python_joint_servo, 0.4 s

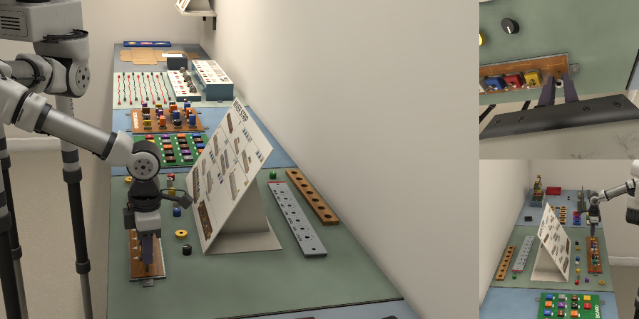R joints 88 104 -112 117 -86 64 -10, 590 -241 50, -1 1 -100, 58 -81 -1, 17. Torso joints 673. Base. Camera 1043 -1067 670, -27 88 -39, 95 31 4
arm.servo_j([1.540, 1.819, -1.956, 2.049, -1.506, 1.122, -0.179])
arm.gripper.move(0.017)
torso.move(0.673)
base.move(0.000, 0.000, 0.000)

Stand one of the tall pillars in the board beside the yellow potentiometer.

arm.servo_j([1.537, 1.809, -1.968, 2.044, -1.518, 1.113, -0.178])
arm.gripper.move(0.000)
